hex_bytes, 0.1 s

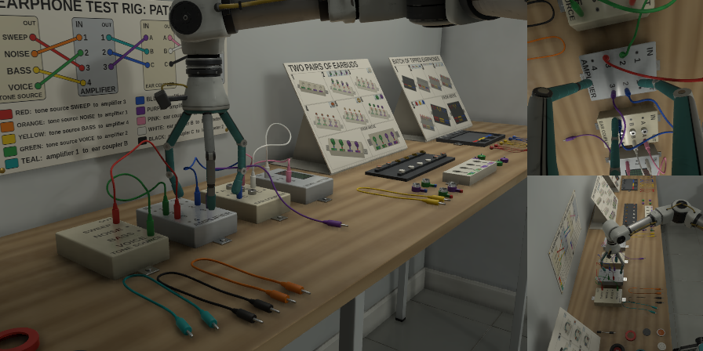R -96 258 887, 1 100 -1, -17 1 98, 100, tips 0 -57 199, 49 28 200, -49 28 200. Base. Camera 318, 0 25 97, 100 0 0

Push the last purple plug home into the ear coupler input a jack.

7FB7FC7E78008008006E8800800800800800800800800800800800800
